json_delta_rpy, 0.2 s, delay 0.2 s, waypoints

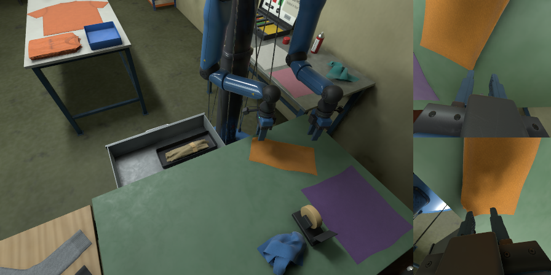R 346 -121 228, 13 -7 -99, 92 -38 14, 31. L 449 106 228, 13 -6 -99, -92 37 -14, 31. Base. Camera 813 -635 1007, -56 28 -78, 43 90 2

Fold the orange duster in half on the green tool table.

{"right": {"position": {"x": 48.0, "y": -10.8, "z": 4.3}, "rotation": {"roll": 2.2, "pitch": 4.4, "yaw": 14.3}, "grip": 0.42}, "left": {"position": {"x": -15.6, "y": -14.3, "z": 3.8}, "rotation": {"roll": 2.1, "pitch": 4.6, "yaw": 13.4}, "grip": 0.43}, "base": {"forward": 0.6, "left": 0.0, "turn_left": 0.0}}
